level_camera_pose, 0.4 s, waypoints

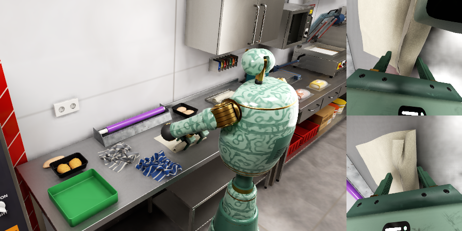R 175 1072 1644, -31 89 33, 60 45 -66, 67. L 84 1072 1565, -30 89 34, 60 45 -66, 67. Base. Camera 1105, 1 48 88, 100 -3 0
R544768661469589533560545434067 L521768641470589534560545434067 B500500500

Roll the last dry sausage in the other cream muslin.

R545769660469589533560545434061 L522769640470589534560545434061
